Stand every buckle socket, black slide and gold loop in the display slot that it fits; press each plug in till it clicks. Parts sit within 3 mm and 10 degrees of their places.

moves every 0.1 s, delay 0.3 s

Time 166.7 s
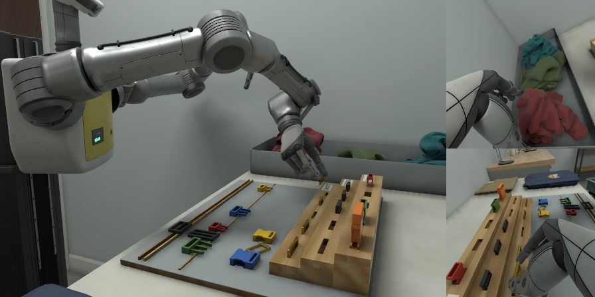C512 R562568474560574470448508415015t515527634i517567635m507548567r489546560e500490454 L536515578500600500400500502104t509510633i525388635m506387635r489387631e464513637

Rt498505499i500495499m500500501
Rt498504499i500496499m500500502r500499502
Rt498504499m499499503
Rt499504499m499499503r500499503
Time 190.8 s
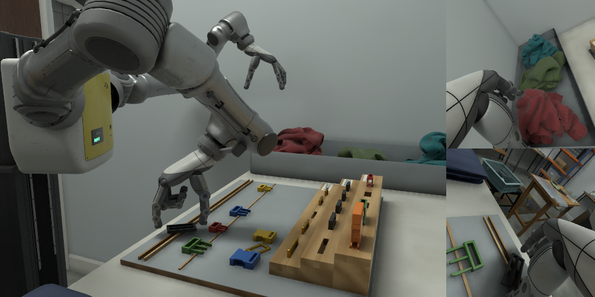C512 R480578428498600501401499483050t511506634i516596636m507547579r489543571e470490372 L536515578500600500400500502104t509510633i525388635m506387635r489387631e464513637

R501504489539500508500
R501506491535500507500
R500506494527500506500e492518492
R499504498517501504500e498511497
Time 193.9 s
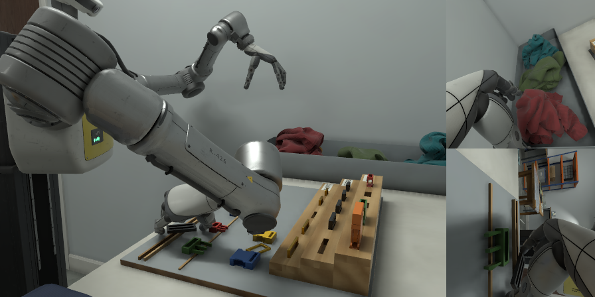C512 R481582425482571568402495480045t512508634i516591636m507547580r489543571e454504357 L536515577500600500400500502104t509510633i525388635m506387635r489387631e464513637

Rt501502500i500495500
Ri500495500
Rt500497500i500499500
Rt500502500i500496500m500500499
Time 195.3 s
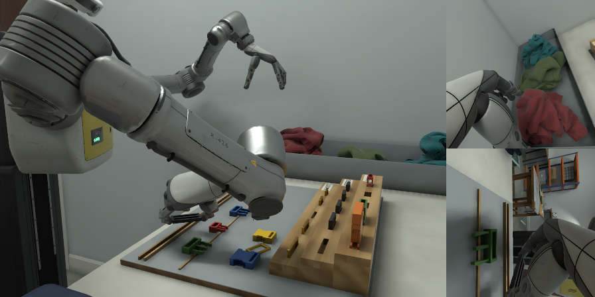C512 R483574424483573566403498477037t512511634i516581635m507547574r489543565e453500357 L536515577500600500400500502104t509510633i525388635m506387635r489387631e464513637

R540478481477487482500t500512499m500500497r500501498
R541482479477488482500t500512499m500501498
R542486479477488482500t500512499m500501498r499501499
R542490478477488482500t500512499r499501499e517484519
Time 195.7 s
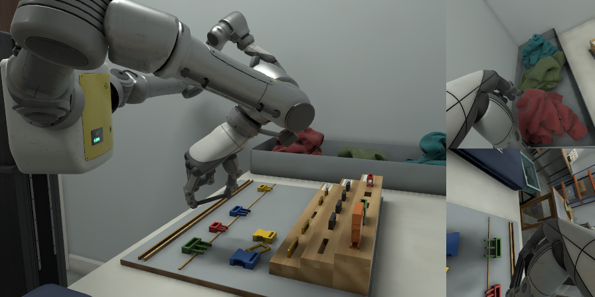C512 R497562417496593538410512459037t512511634i516581635m507547570r489545562e458488363 L536515578500600500400500502104t509510633i525388635m506387635r489387631e464513637

R542495478477487482500t500512499e517486519
R540499479477487481500t500512499
R538504479476487481500t500512499
R535511481474486480500t500512499
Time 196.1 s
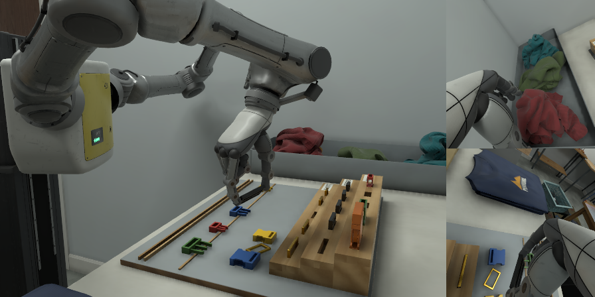C512 R516557407516598508423518439038t512511634i516581635m507548568r489546560e464481370 L536515577500600500400500502104t509510633i525388635m506387635r489387631e464513637

R530518483473485478500t500512499
R522522488477487481500t499512499
R513523494484491486500t499512499
R505518497491495492500t499512499
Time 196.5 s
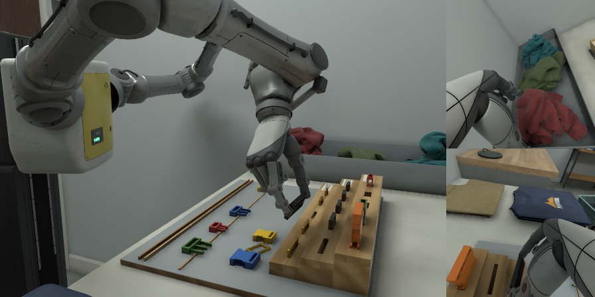C512 R534558397543588482441513420038t512511634i516581635m507548567r488546560e470478376 L535515577500600500400500502104t509510633i525388635m506387635r489387631e464513637

R501509499496497497500t499512499
R499502500t499512499
Rt499512499
Rt499512499
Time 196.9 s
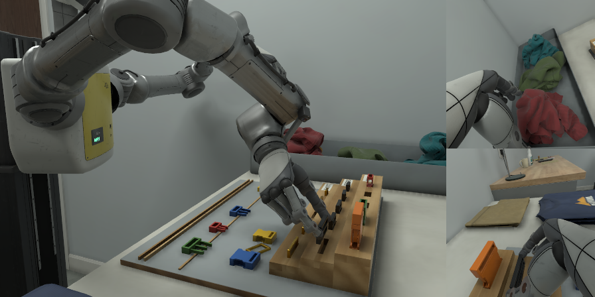C512 R542566393563571470454503411038t512511634i516581635m507548567r488546560e476483380 L536515577500600500400500502104t509510633i525388635m506387635r489387631e464513637

Rt499512499
Rt499512499
R499500499t499512499
Rt499512499
R499500499t499512499
Rt499512499
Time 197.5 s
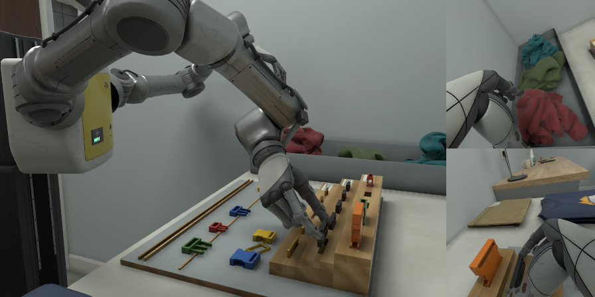C512 R542567393564571470456503410038t512511634i516581635m507548567r488546560e476483381 L536515577500600500400500502104t509510633i525388635m506387635r489387631e464513637

Rt499512499
Rt498512499
R499501499501501499500t498512499
R499503498502501498500t498512499
R499504498502500498500t498512499
R499505499t498512499
R499508500t498512499i502489498
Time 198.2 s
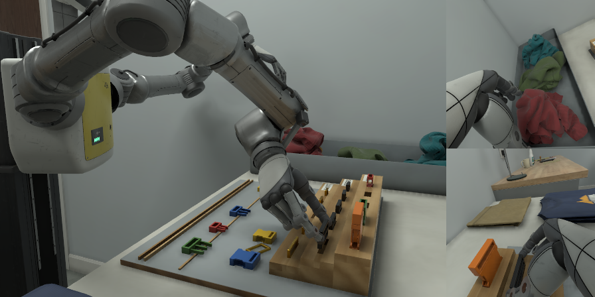C512 R542568393564571470455504411038t512511634i516581635m507548567r488546560e476483381 L536515577500600500400500502104t509510633i525388635m506387635r489387631e464513637

R500509500t498512499
R499506500t498512499
Rt498512499
Rt498512499i501489499
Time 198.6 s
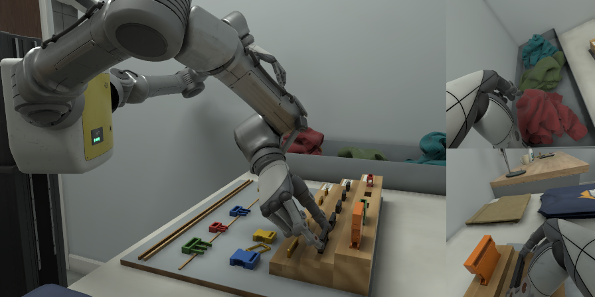C512 R542571392565570471455506411038t512511634i516581635m507548567r488546560e476485380 L535515577500600500400500502104t509510633i525388635m506387635r489387631e464513637

Rt498512499
Rt498509499i500492499
Rt499503500i500497499
Rt500499500i500500499
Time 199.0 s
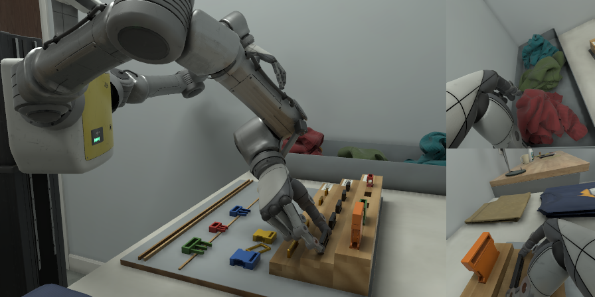C512 R542572392565570471455506411038t512511634i517581635m507548567r488546560e477486380 L535515577500600500400500502104t509510633i525388635m506387635r489387631e464513637

Ri500501500
Rt500499500i500501500
R500499500t500499500i500501500
Rt500497500i500503500
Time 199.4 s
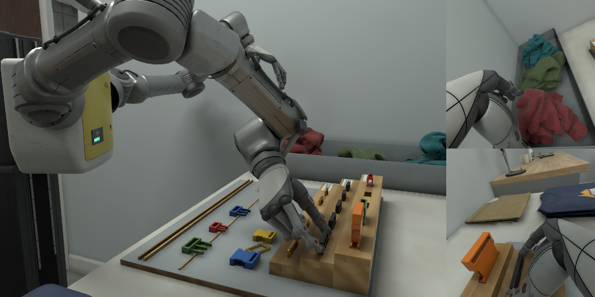C512 R542572392565570471455505411039t512510634i517582635m507548567r488546560e477486380 L536515577500600500400500502104t509510633i525388635m506387635r489387631e464513637

Rt499494500i500510500m500499504r500499503
Ri499511500m500499506r500499506
Ri499510500m500500508r500499507
Rt500499500i499507500m500500507r501499506
Rt500502500m500500506r501499505
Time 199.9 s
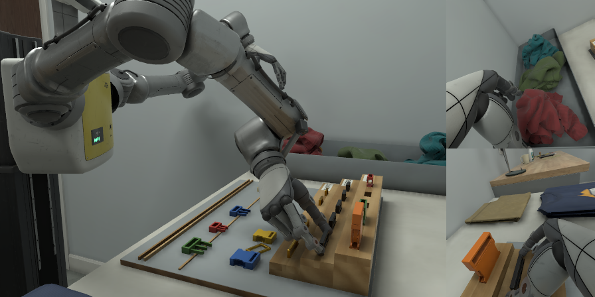C512 R542572392565570471455506411044t511507634i517586635m507548568r488546560e477486380 L536515577500600500400500502104t509510633i525388635m506387635r489387631e464513637

Rm500499504r501499504
R498499500t500503500i499502500
R497498500m500500501
R493493502t500502500
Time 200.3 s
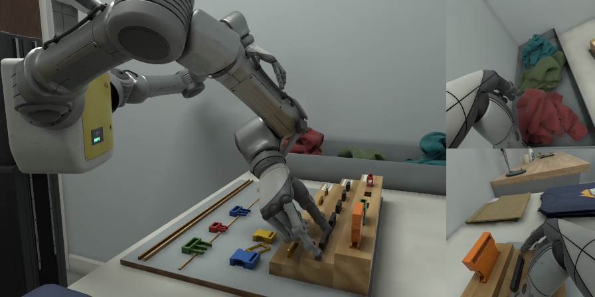C512 R542572393565570471455505411052t511504634i517596635m507547577r489544569e477486380 L536515578500600500400500502104t509510633i525388635m506387635r489387631e464513637

R489487504i500499500
R486477505i500497500e493485500
R486471505500503502500
R487474506499516511500
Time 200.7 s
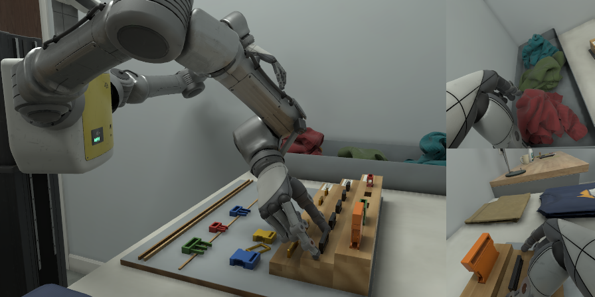C512 R541571393565570472455505411050t511506634i516598635m507547580r490544571e477485380 L536515577500600500400500502104t509510633i525388635m506387635r489387631e464513637

R488483507498529520500e527492536
R489489510499536523500e535494548
R487491511499539521500e533499548
R483493510499541517500e527511535
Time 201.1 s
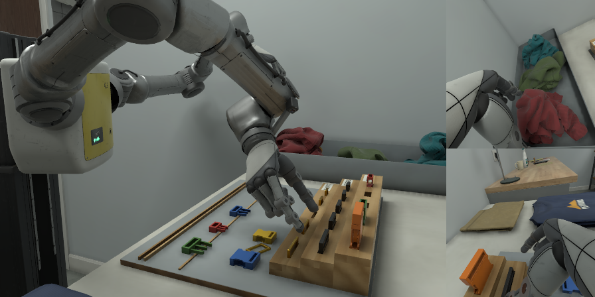C512 R535561395558574466447502415048t511507634i516595635m507547580r490544571e475479381 L535515577500600500400500502104t509510633i525388635m506387635r489387631e464513637

R480496509499542514500e522514529
R477500507500543509500e515507524
R476501507501544504500e508504513
R474502508501543498500
